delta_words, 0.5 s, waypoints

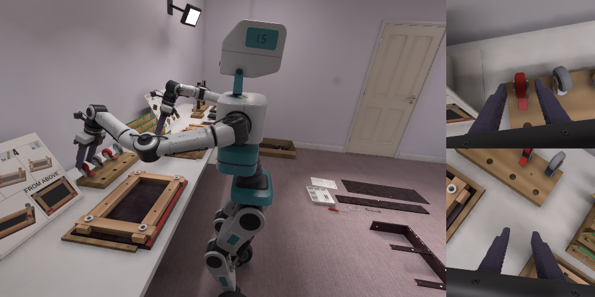R -331 399 1112, -33 94 -11, -30 0 95, 40. L -590 469 864, -40 91 5, 16 1 99, 51. Base. Camera 569, 2 39 92, 100 -6 0

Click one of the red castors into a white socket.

R left 1 away 1 L down 39 tipaway 0 B500500500
